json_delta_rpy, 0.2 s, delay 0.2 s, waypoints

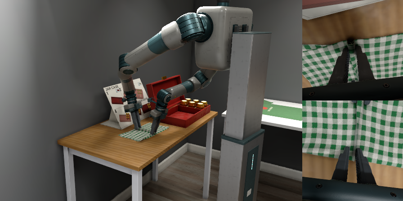R 447 68 17, 29 4 -96, 11 -99 0, 15. L 573 81 17, -29 -3 -96, 11 -99 0, 17. Base. Camera -736 1334 700, 66 -70 -26, -72 -69 1

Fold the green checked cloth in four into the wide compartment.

{"right": {"position": {"x": 2.9, "y": -0.6, "z": -1.8}, "rotation": {"roll": -0.3, "pitch": 0.3, "yaw": -0.2}, "grip": 0.06}, "left": {"position": {"x": 2.6, "y": 1.9, "z": -4.0}, "rotation": {"roll": -0.1, "pitch": -0.1, "yaw": 0.1}, "grip": 0.05}, "base": {"forward": -0.1, "left": 0.4, "turn_left": 0.0}}
